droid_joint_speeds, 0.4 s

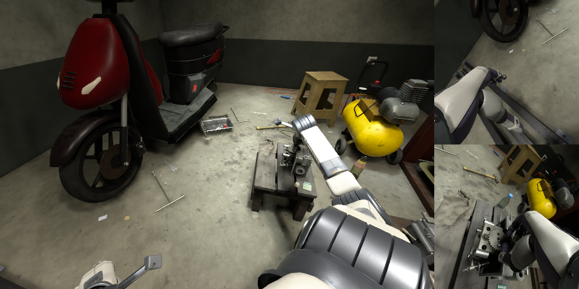R joints -9 55 39 78 20 -75 44, 349 -811 364, 2 -9 -100, 21 -97 9, 5, tips 18 32 107, 18 61 108, 6 43 74, -9 41 66, -21 39 59. L joints 2 -6 -42 131 -28 -105 27, 382 11 347, 0 0 -100, -100 0 0, 96, tips 15 12 123, 21 -106 124, 4 -106 125, -13 -107 122, -28 -104 102. Torso joints 161. Base. Camera 113 -61 888, 58 -56 -59, -69 -72 0

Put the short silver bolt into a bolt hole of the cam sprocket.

[0.28, 0.02, -0.24, -0.08, -0.34, -0.39, 0.57, 0.94, 0.000, 0.000, 0.000, 0.000, 0.000, 0.000, 0.000, 0.000, 0.000, 0.000, 0.000, 0.000, 0.000, 0.000, 0.000, 0.00, 0.00, 0.00, 0.00, 0.00, 0.00, 0.00, 0.00, 0.000, 0.000, 0.000, 0.000, 0.000, 0.000, 0.000, 0.000, 0.000, 0.000, 0.000, 0.000, 0.000, 0.000, 0.000, 0.000, 0.000, 0.000, 0.000]
